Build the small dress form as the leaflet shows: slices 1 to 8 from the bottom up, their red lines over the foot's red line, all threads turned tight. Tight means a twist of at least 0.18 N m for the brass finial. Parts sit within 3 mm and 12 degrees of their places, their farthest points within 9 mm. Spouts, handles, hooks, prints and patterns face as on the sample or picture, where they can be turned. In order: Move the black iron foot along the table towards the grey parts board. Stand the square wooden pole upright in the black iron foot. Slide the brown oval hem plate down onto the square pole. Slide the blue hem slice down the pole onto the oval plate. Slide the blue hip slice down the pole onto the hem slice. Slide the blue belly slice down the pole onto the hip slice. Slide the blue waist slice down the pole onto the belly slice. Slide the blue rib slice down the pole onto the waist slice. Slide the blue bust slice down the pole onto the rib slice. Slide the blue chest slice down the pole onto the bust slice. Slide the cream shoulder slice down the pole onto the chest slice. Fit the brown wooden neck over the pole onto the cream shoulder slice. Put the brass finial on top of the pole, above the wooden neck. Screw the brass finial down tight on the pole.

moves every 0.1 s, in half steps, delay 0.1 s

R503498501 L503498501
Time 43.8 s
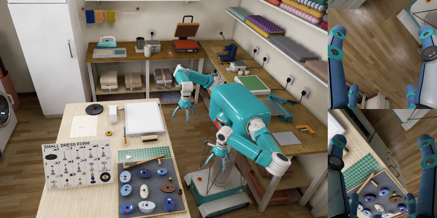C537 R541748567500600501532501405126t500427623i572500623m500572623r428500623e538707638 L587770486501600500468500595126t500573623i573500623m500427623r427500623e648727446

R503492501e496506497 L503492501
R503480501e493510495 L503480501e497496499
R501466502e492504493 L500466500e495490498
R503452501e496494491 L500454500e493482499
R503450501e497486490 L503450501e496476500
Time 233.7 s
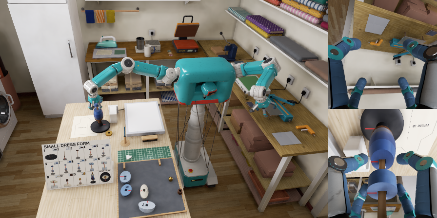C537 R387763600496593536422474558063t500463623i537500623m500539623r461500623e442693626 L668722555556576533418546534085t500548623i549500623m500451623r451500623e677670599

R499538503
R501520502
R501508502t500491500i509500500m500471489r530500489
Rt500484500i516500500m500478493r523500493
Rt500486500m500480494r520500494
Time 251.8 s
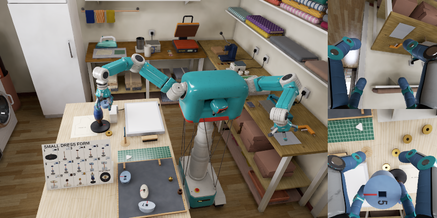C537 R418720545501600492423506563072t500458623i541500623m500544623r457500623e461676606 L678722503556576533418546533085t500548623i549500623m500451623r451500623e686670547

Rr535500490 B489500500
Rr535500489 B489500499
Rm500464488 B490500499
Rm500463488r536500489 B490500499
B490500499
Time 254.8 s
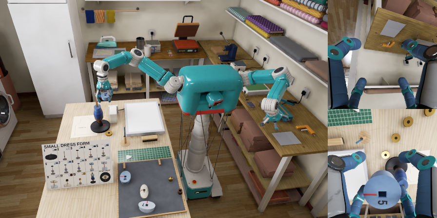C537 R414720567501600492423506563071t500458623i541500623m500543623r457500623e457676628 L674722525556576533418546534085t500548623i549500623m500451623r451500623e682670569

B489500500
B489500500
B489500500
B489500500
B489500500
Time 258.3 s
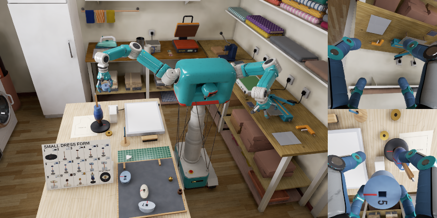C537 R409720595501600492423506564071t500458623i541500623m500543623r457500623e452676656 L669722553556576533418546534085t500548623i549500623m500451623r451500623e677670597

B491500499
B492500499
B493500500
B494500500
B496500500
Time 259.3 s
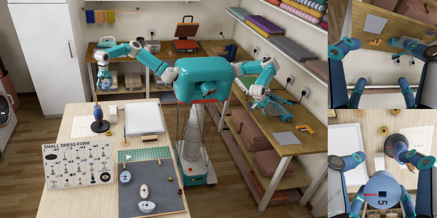C537 R408720600501600492423506564071t500458623i541500623m500543623r457500623e451676661 L668722557556576533418546534085t500548623i549500623m500451623r451500623e676670602

R480508501502500499500
R464516500504498500500
R449522501
R440528501504500500500
R437528500505500502500
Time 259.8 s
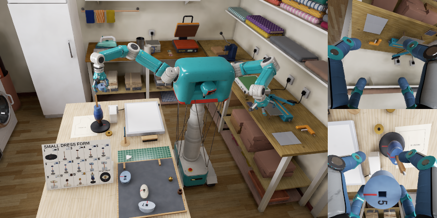C537 R398725600501600495423504563071t500458623i541500623m500543623r457500623e448679654 L668722557556576533418546534085t500548623i549500623m500451623r451500623e676670602

R446526500505498502500
R460522500504498500500
R474520502
R485522501
R494526501
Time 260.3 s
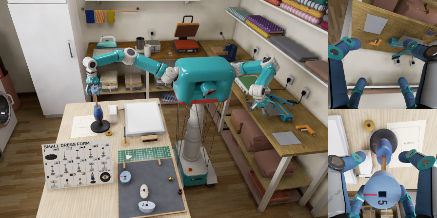C537 R388732600501600498422502562071t500458623i541500623m500543623r457500623e445683645 L668722557556576533418546534085t500548623i549500623m500451623r451500623e676670602

R498528501
R499530503
R501530502
R500530500501500502500
R500532500505500502500
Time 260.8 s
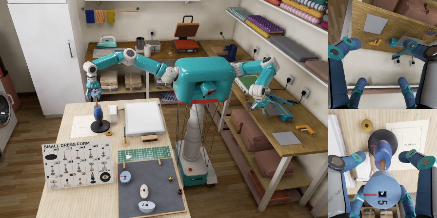C537 R388741600501600498422502562071t500458623i541500623m500543623r457500623e444684645 L668722557556576533418546534085t500548623i549500623m500451623r451500623e676670602

R499536498516500501500
R500542496528500502500
R500544496538500504500
R500544496540500505500
R499544498531500505500
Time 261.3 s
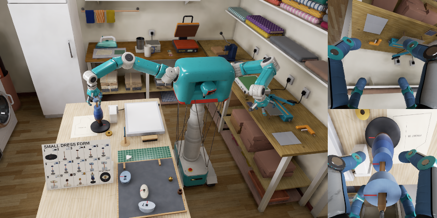C537 R388752599498597524422484561071t500458623i541500623m500543623r457500623e443689634 L668722557556576533418546534085t500548623i549500623m500451623r451500623e676670602

R500546500519500502500m500462487
R499542503
R499540503498500501500
R499534503
R501528502
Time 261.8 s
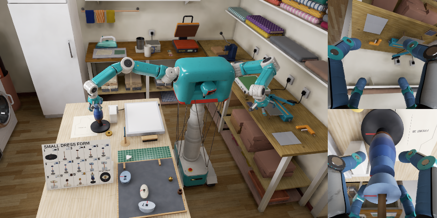C537 R387763599497595531422478559071t500458623i541500623m500543623r457500623e442693628 L668722557556576533418546534085t500548623i549500623m500451623r451500623e676670602

R501518502
R499510503t500495500i505500500m500466489r534500489
R499504503t500487500i514500500m500474494r527500494
Rt500482500i519500500m500482499r519500499
Rt500486500m500485500r516500500
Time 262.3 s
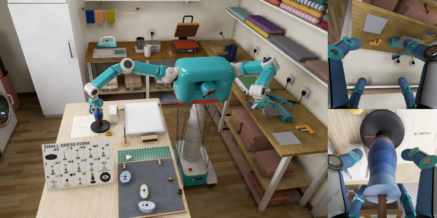C537 R388766599497595531422478559083t500447623i552500624m500543623r456500623e442693628 L668722557556576533418546534085t500548623i549500623m500451623r451500623e676670602

Rm500488501r513500501
Rm500491501r510500501
R500500500497500499500m500494501r507500501
Rm500498501r504500501
Rm500501500r501500500
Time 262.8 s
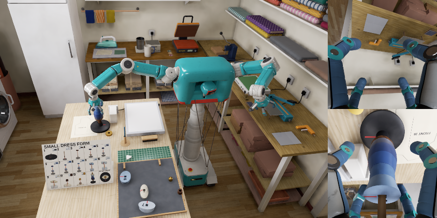C537 R388766599497595530422479559091t500440623i560500623m500544625r455500625e442693628 L668722557556576533418546534085t500548623i549500623m500451623r451500623e676670602

Rm500504500r498500500
Rm500507500r495500500
R499498503m500509499r492500499
Rm500511498r489500498
Rm500510498r489500498
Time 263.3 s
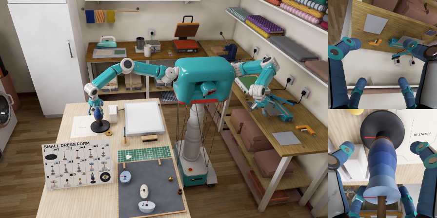C537 R388766599497595530422479559101t500440623i560500623m500554625r448500625e442693628 L668722557556576533418546534085t500548623i549500623m500451623r451500623e676670602

hold
Rr495500499
hold
hold
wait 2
R500486496
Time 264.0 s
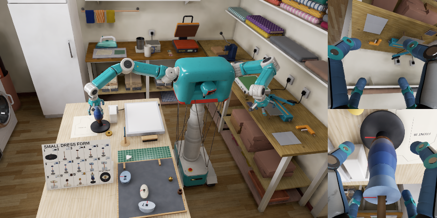C537 R388766599497595530422479559107t500440623i560500623m500560623r439500623e442693628 L668722557556576533418546534085t500548623i549500623m500451623r451500623e676670602

R502472486
R510456471
R521446456497500499500t500498500i503500500m500503500r498500500
R539442438493500499500
R555444426488502499500t500498500i502500500r498500500
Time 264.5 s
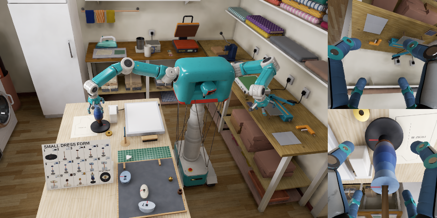C537 R392755589498596528422481560111t500438623i562500623m500562623r438500623e442692627 L668722557556576533418546534085t500548623i549500623m500451623r451500623e676670602

R565448419487502500500
R568448417486502498500
R569450414486502498500
R569450414486502498500
R572450415486502498500
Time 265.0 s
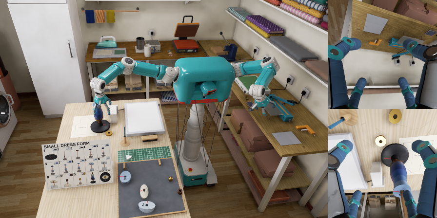C537 R410742566499599515423489563112t500437623i563500623m500563623r437500623e443691623 L668722557556576533418546534085t500548623i549500623m500451623r451500623e676670602

R571448418487502500500
R570448416487502500500
R568450417486502498500
R568450417486502498500e522496446
R566450418486502498500
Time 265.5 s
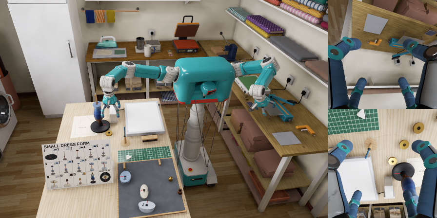C537 R429729543500600502425498566112t500437623i563500623m500563623r437500623e447692610 L668722557556576533418546534085t500548623i549500623m500451623r451500623e676670602

R565450423487502500500
R559458430488502499500
R542468450491500500500
R525480470494500501500
R512488487
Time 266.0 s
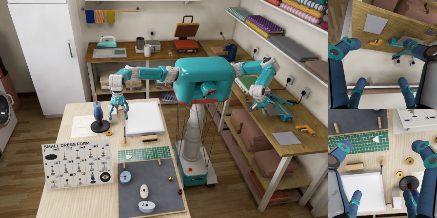C537 R443720527500600493425504566112t500437623i563500623m500563623r437500623e455691598 L668722557556576533418546534085t500548623i549500623m500451623r451500623e676670602

hold
hold
hold
hold
hold
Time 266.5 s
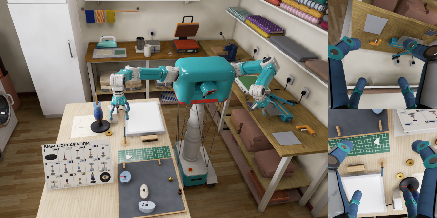C537 R443720526500600493425505566112t500437623i563500623m500563623r437500623e455690597 L668722557556576533418546534085t500548623i549500623m500451623r451500623e676670602

R497498504
hold
R499498503
hold
hold
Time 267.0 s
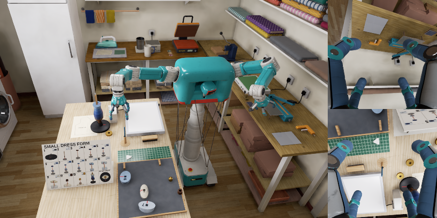C537 R443720526500600493425505566112t500437623i563500623m500563623r437500623e455691598 L668722557556576533418546534085t500548623i549500623m500451623r451500623e676670602

B503500500
B513500500
B527500500
B540500500
B549500500
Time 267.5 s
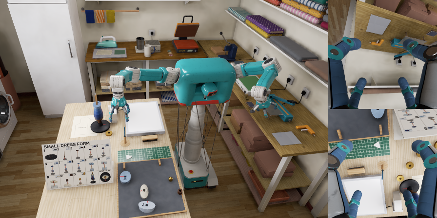C537 R445719516500600492425505566112t500437623i563500623m500563623r437500623e457691587 L670722547556576533418546534085t500548623i549500623m500451623r451500623e678670591

B556500500
B560500500
B560500500
B555500500
B548500500
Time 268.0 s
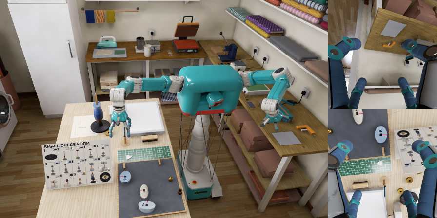C537 R450720485500600493425504566112t500437623i563500623m500563623r437500623e462691557 L675723516556576533418546534085t500548623i549500623m500451623r451500623e683670561

B536500500
B523500500
hold
hold
hold
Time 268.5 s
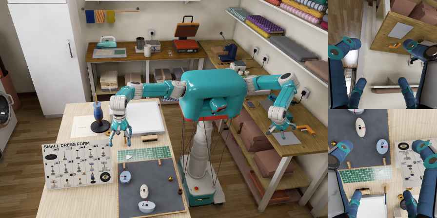C537 R452720476500600493425505566112t500437623i563500623m500563623r437500623e464690547 L677722507556576533418546534085t500548623i549500623m500451623r451500623e685670551

hold
hold
hold
hold
R498536501
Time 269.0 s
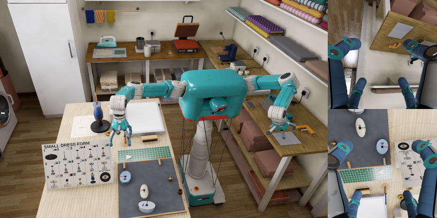C537 R452720476500600493425505566112t500437623i563500623m500563623r437500623e464691547 L677722507556576533418546534085t500548623i549500623m500451623r451500623e685670551

R498578496
R499604498
R498610501
R499612503
R501614502
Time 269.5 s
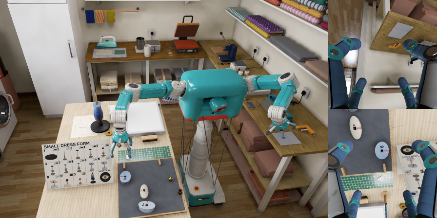C537 R452746475499600493425504566112t500437623i563500623m500563623r437500623e459698551 L677722507556576533418546534085t500548623i549500623m500451623r451500623e685670551

R501614502
R501614502e496530497
R501612502e500532491
R500612500e504538485
R498606501
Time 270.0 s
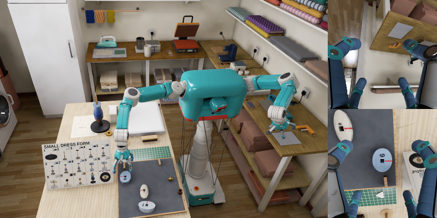C537 R452778475499600493425504566112t500437623i563500623m500563623r437500623e458708549 L677722507556576533418546534085t500548623i549500623m500451623r451500623e685670551

R498594501
R499568503
R501540502
R501516502
hold
